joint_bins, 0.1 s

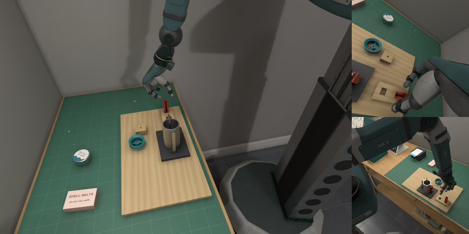R joints 4 74 91 -6 -1, 576 -22 119, -28 1 -96, 96 -5 -28, 27, tips 19 -2 124, 21 46 120, 6 36 73. Torso joints 906. Camera 442 625 576, 9 -75 -65, -100 -9 -3

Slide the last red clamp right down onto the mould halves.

130 129 125 131 126 73 128 128 128 128 128 128 128 128 128 128
